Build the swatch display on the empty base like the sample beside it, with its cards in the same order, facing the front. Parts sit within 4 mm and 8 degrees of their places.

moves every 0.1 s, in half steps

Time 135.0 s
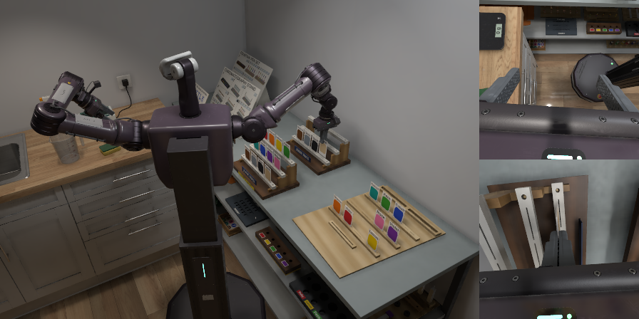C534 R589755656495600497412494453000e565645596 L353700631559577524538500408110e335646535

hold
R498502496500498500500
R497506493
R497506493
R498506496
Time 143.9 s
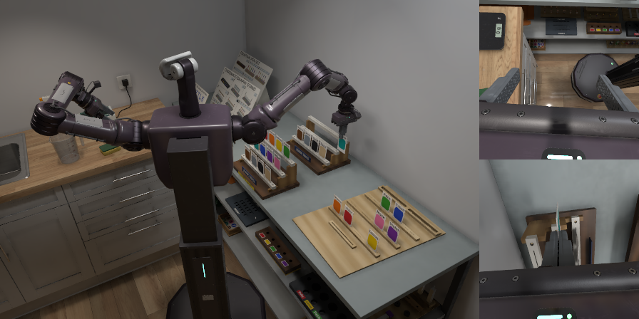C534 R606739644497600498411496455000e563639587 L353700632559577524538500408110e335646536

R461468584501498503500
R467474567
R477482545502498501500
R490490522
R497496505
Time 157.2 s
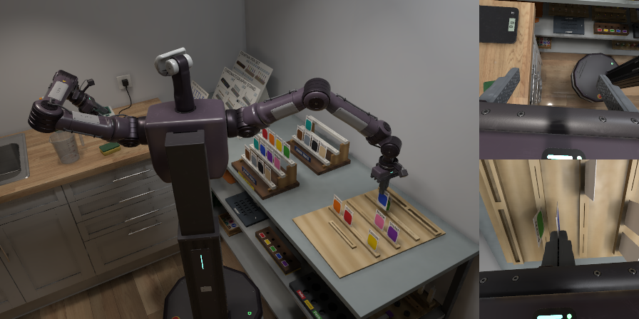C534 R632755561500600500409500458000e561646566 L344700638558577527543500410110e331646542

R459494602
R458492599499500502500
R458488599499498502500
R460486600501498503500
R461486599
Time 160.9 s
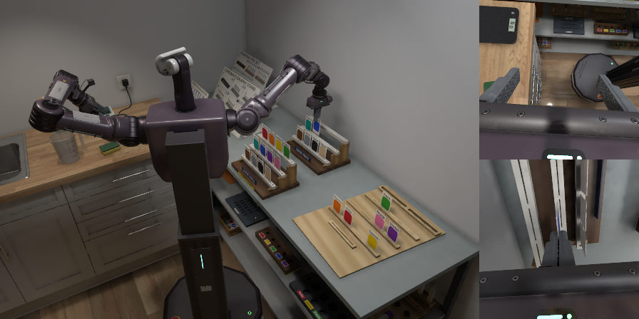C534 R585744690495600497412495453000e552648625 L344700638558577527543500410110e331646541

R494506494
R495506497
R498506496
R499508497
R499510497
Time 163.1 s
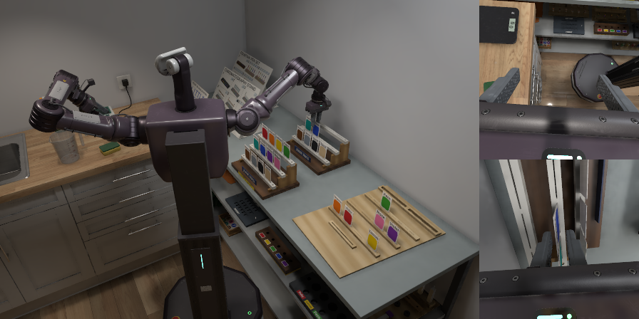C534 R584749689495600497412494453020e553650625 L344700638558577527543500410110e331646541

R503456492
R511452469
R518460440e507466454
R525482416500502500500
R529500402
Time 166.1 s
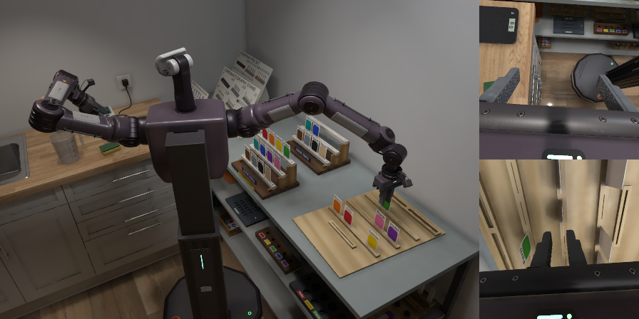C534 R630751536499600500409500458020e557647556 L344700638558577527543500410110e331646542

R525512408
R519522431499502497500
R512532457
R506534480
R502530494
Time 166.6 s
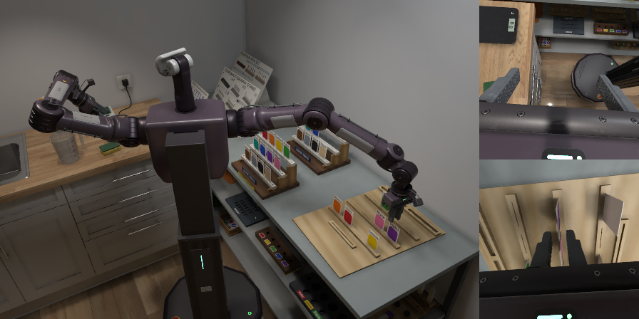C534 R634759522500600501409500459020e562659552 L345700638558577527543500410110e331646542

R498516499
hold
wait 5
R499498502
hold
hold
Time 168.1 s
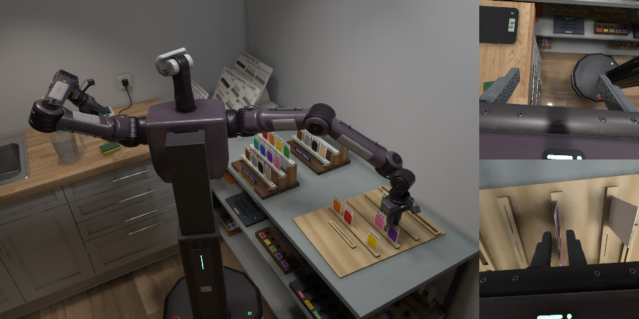C534 R633768523500600500409500459020e563665551 L345700638558577527543500410110e331646542

R498504499
hold
R499496502500498500480
hold
hold
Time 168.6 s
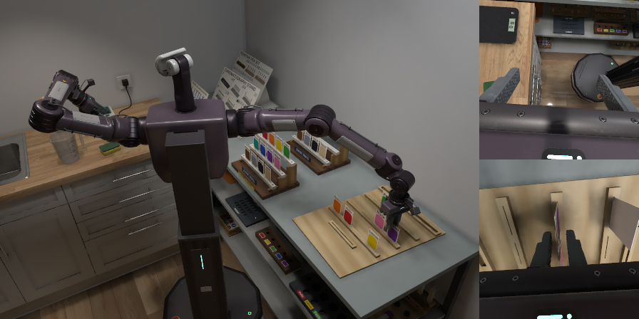C534 R634768522500600500409500459020e563666551 L344700638558577527543500410110e331646542

hold
hold
hold
R497496501
R497476501
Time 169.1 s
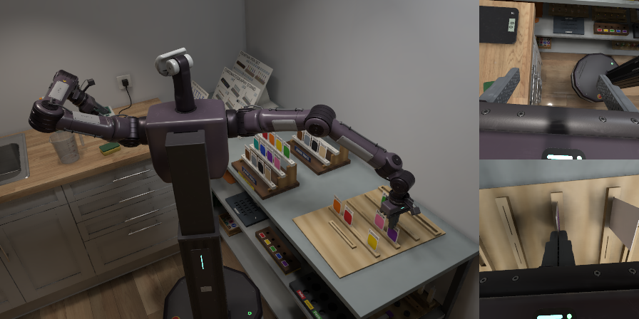C534 R633768523500600500409500459000e563666551 L345700638558577527543500410110e331646542

R501456506
R510452535
R517458569499500502500
R510468593
R498478604
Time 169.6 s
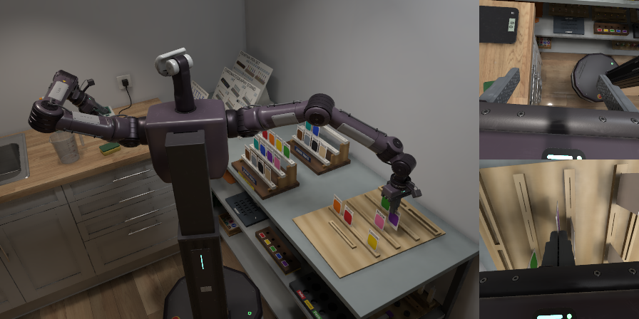C534 R636758536500600499409499458000e563656557 L344700638558577527543500410110e331646542

R487482607499498502500
R481480605
R476480604502498501500e490460529
R475480603
R475482603
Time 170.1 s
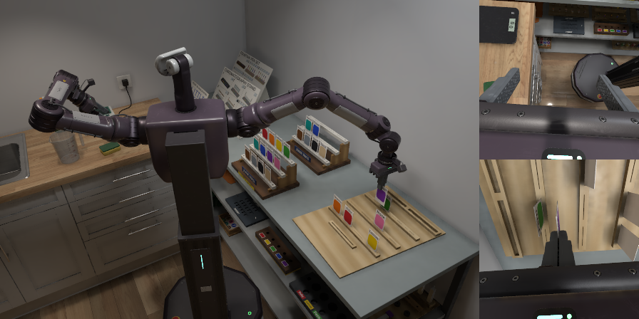C534 R631753565499600499410499457000e561645565 L344700638558577527543500410110e331646542

R475482603499498502500
R470482603
R469482602
R465482599
R464484598501498503500
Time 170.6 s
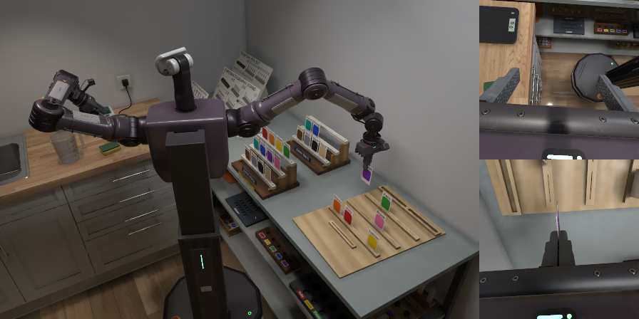C534 R623748594498600498410498456000e559640572 L345700638558577527543500410110e331646542

R461484599
R461484599
R462482600
R461484599501498503500
R462484597
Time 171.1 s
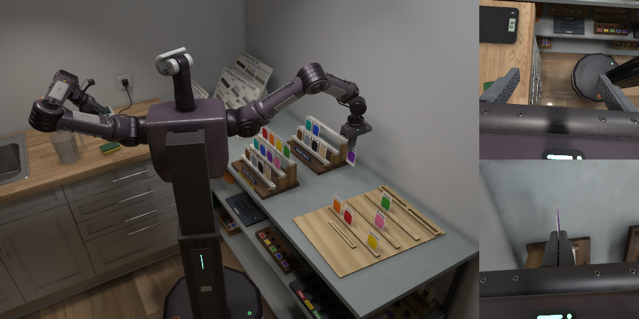C534 R612744623497600498411496455000e559639581 L344700638558577527543500410110e331646542

R462484597e501502549
R462484597500498500500e501502553
R461484599
R461482599501498503500
R462482597
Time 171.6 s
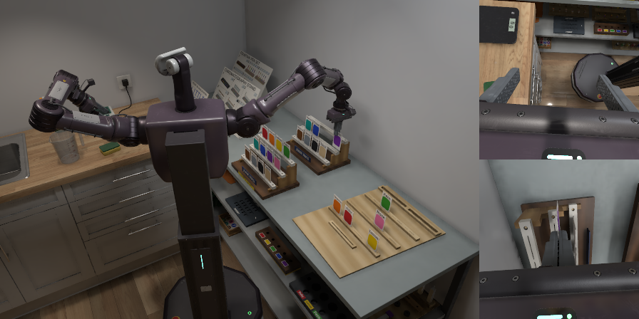C534 R602739651496600497412495454000e560641596 L344700638558577527543500410110e331646542

R464482598
R463486595500498500500
R467500579
R475518555
R487528530502500501500
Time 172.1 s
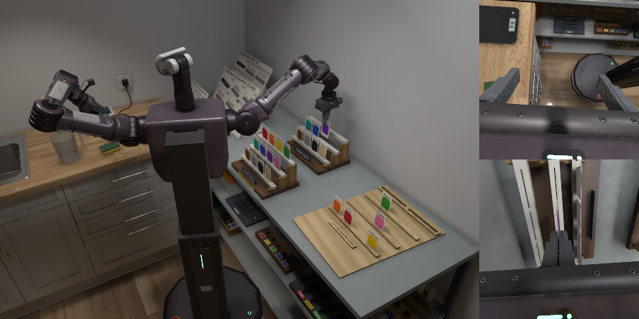C534 R593739674495600496412494453000e557644613 L344700638558577527543500410110e331646541

R496532509
R500520500
hold
hold
hold
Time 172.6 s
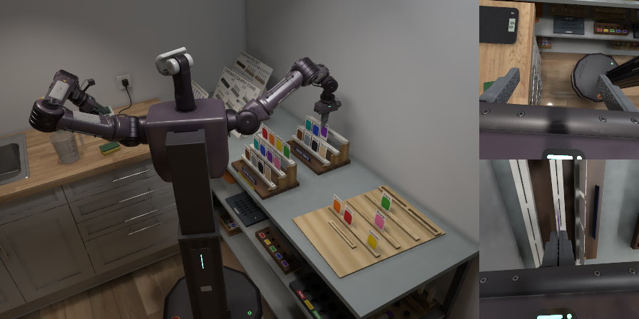C534 R592744676495600497412494453000e557647615 L344700638558577527543500410110e331646541

hold
hold
R499498494
hold
hold
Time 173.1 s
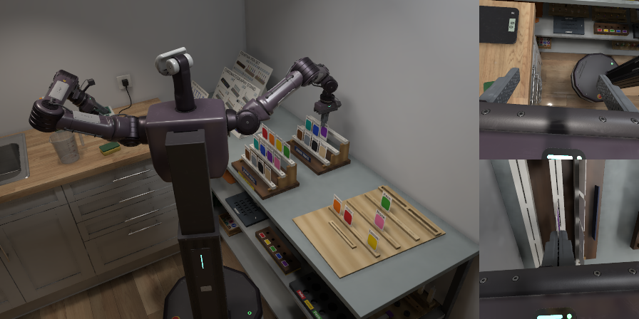C534 R592744676495600497412494453000e558646614 L344700638558577527543500410110e331646541

hold
R499500497
R498502496
R496506495
R496508495
R498506499
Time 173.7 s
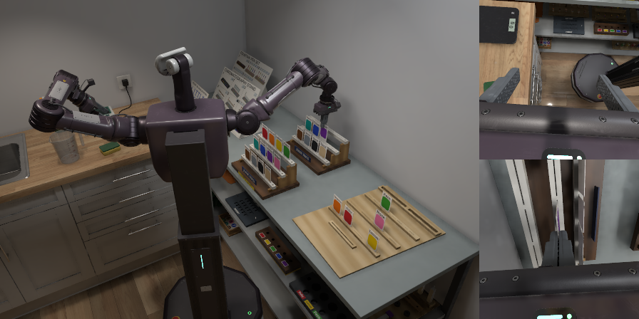C534 R592745675495600497412494453000e558647614 L344700638558577527543500410110e331646541

R498506499
R499508497
R498510496
R498508496
R498508496
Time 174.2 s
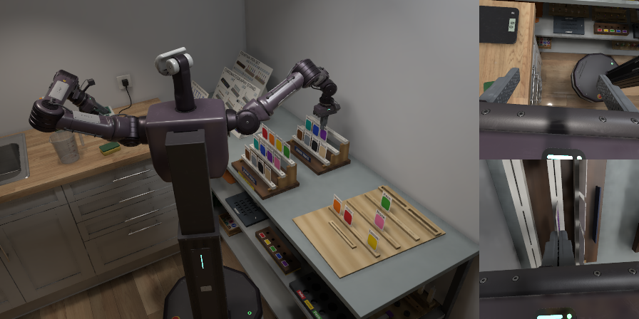C534 R592748675495600497412494453000e559648614 L344700638558577527543500410110e331646541

R498508496
R498508496
R497506498
R497504498
hold
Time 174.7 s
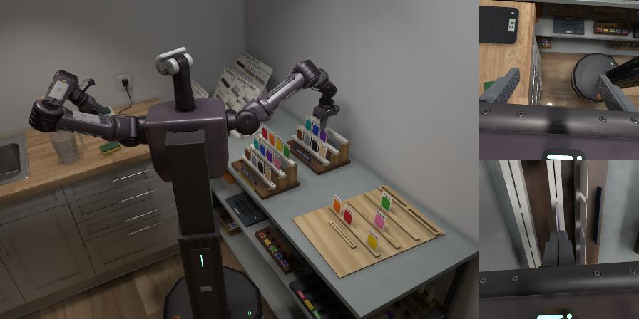C534 R592749675495600497412494453000e559649614 L344700638558577527543500410110e331646541

hold
R501500498500500500500
hold
hold
hold
R499498497
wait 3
R499498497500500500520
hold
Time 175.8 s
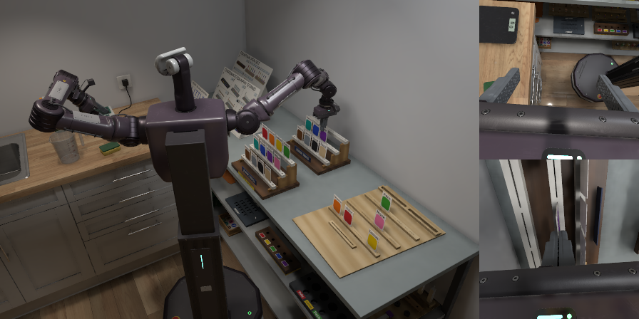C534 R592749675495600497412494453000e559649614 L344700638558577527543500410110e331646541

hold
hold
hold
R498486499
R498468499
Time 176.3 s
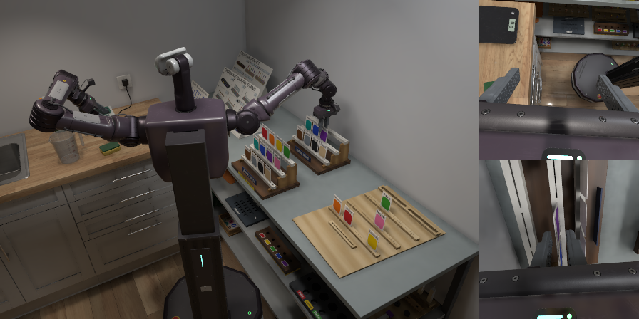C534 R592748675495600497412494453020e559649614 L344700638558577527543500410110e331646541

R503458481502500501500
R511458455
R518472426500502500500
R524492406
R524508398
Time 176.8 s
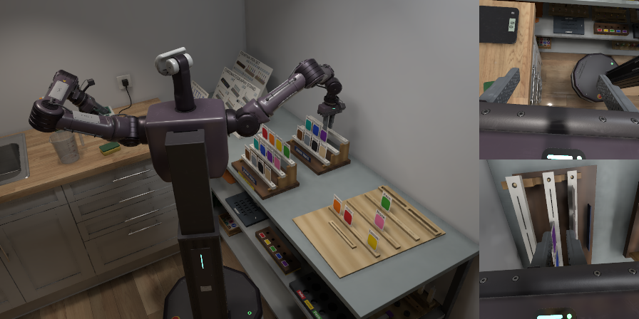C534 R595741661495600498412495454020e561644600 L344700638558577527543500410110e331646541

R524510398e503486430
R524510398499502497500e494482433
R524508398e490482436
R523508397e488484442
R523508397501502498500e485484447
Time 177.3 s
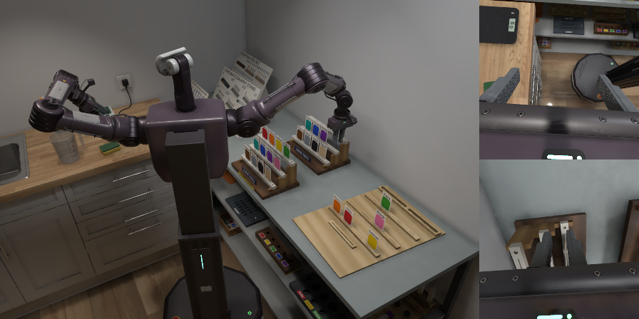C534 R602744633496600498411496454020e560640582 L344700638558577527543500410110e331646542

R524508398
R525508397
R525508397
R524508398499502497500
R524508398
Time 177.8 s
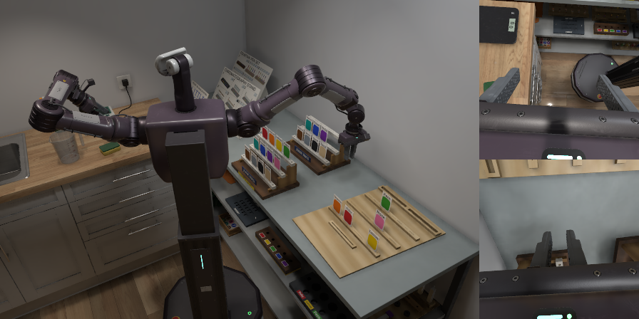C534 R610746605497600499410497456020e555637569 L344700638558577527543500410110e331646542

R524508398501502498500
R524508398
R524508398501502498500
R525508397
R525508397
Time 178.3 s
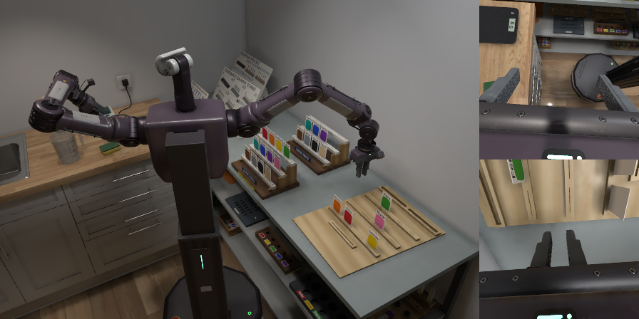C534 R617749577498600500410498457020e553637561 L344700638558577527543500410110e331646542

R523508400499502497500
R523510400
R524510398
R526510400500502500500
R520516415
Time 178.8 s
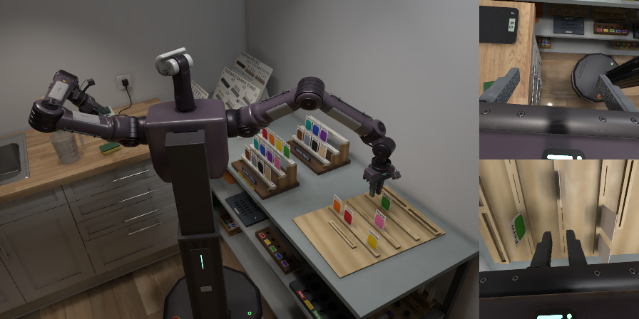C534 R624752549499600500409499458020e555643556 L344700638558577527543500410110e331646542

R514528440499502497500
R508534467
R503534485
R501524496
R500510500
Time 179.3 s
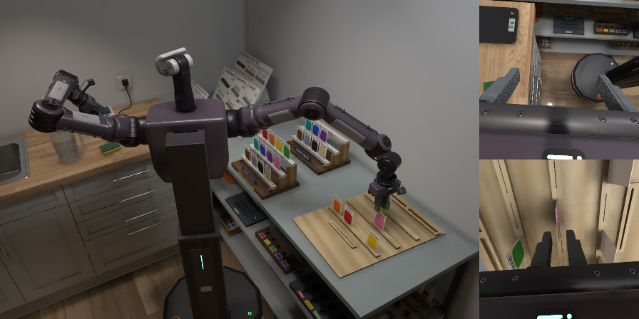C534 R626760539500600500409500459020e558650553 L344700638558577527543500410110e331646542

hold
hold
hold
hold
R498514499
R498530499
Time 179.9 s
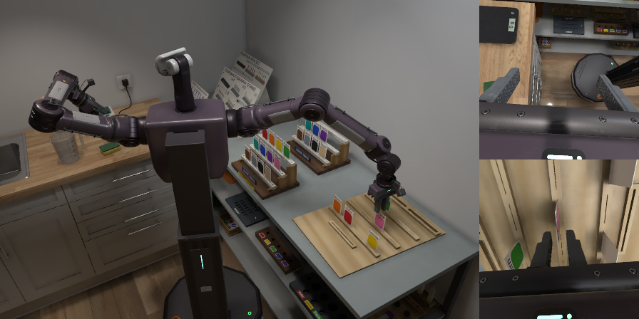C534 R626763539500600500409500459020e558651553 L344700638558577527543500410110e331646542

R499536502
R500532500
R498518499
hold
R497498501
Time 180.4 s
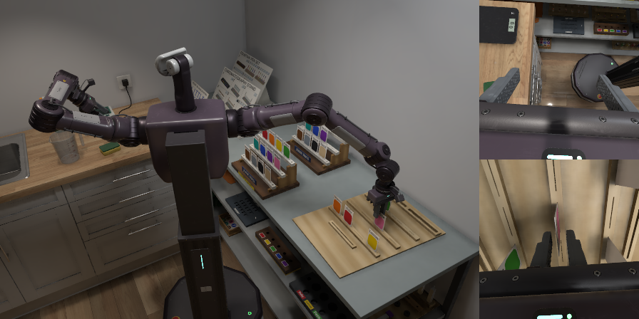C534 R626769539500600500409500459020e560655552 L345700638558577527543500410110e331646542

R499498502500498500480
hold
R498500499
hold
hold
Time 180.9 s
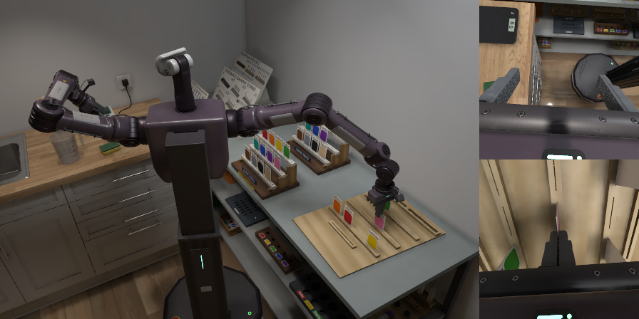C534 R626769539500600500409500458000e560655552 L345700638558577527543500410110e331646542

hold
R500494500
R500478500
R498456503
R494432516
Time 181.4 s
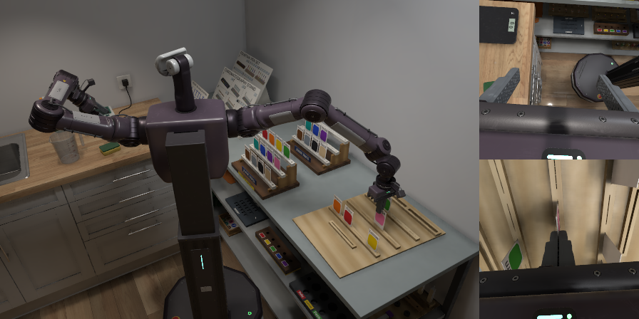C534 R626762540500600500409500458000e559652553 L345700638558577527543500410110e331646542

R490420534
R485436562
R481460586501500503500
R479478597501498503500
R480484599499498502500
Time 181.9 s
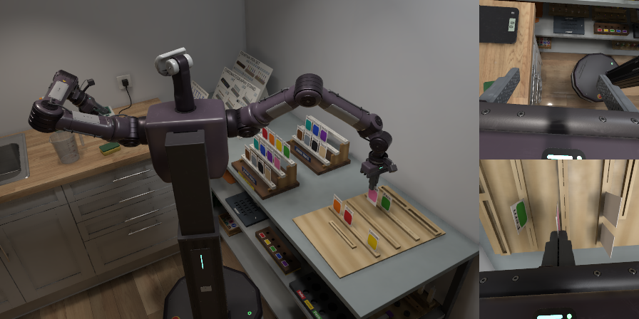C534 R621749561499600499409499458000e553640558 L344700638558577527543500410110e331646542

R478486601
R477488600501498503500
R478486598
R478486598
R477486600499498502500
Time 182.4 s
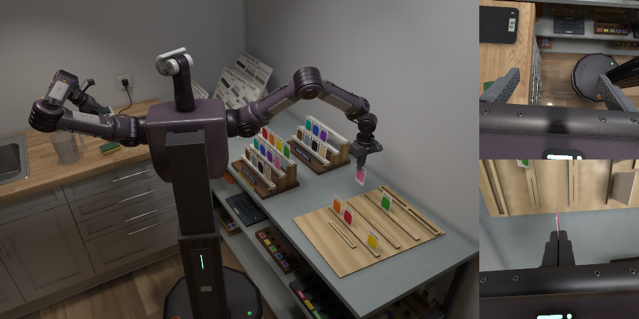C534 R615745589498600499410498457000e553636564 L344700638558577527543500410110e331646542

R478486598
R478488598501498503500
R478488598
R478486598e512502544
R478484598500498500500
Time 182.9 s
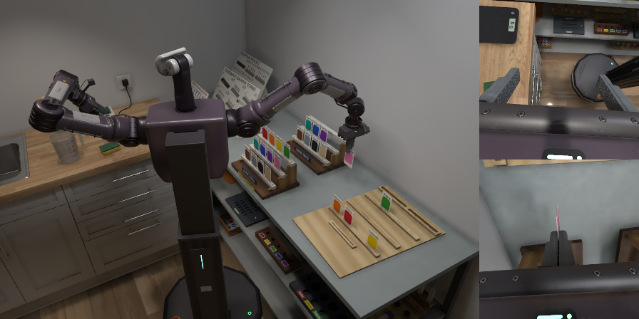C534 R609742617497600498411496455000e556636574 L344700638558577527543500410110e331646542

R478484598499498502500
R478486598
R479486597502498501500
R479486597502498501500
R479486597499498502500
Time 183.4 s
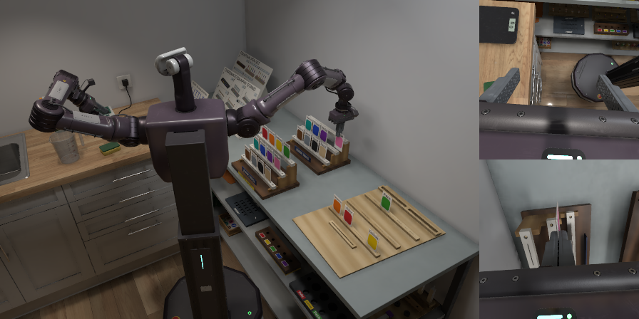C534 R603738645495600497411495454000e560639589 L344700638558577527543500410110e331646542

R478490594
R482502577
R486518553502498501500
R493528529
R499528509
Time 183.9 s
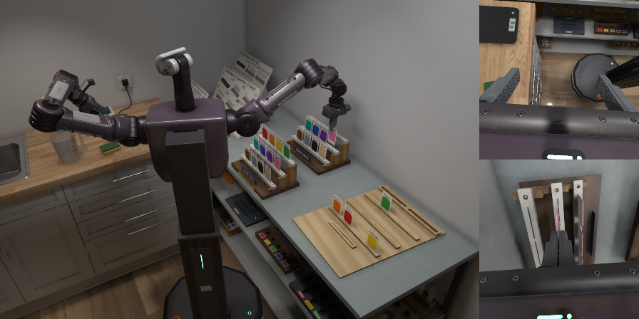C534 R600742661495600497412494453000e560644604 L344700638558577527543500410110e331646541

R500516500
hold
hold
hold
R497500498
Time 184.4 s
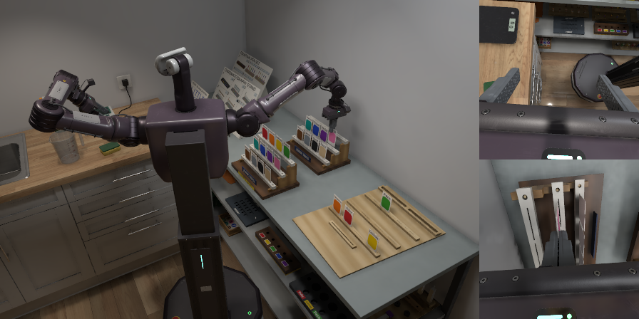C534 R600744662495600497412494453000e561646604 L344700638558577527543500410110e331646542

R496504495e498496503
R494506494
R496506495
R499508497
R499508497
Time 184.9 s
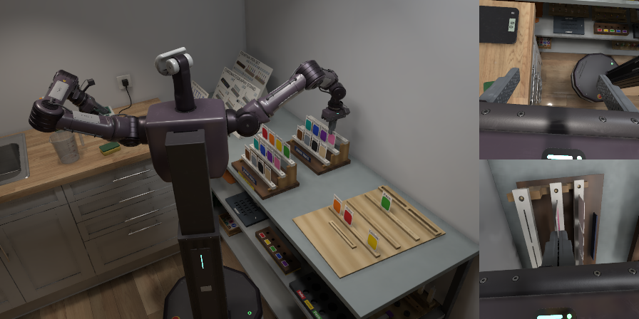C534 R599746661495600497412494453000e561646604 L344700638558577527543500410110e331646542

R499508497
R498508496
R497508498
R495508497
R496508495
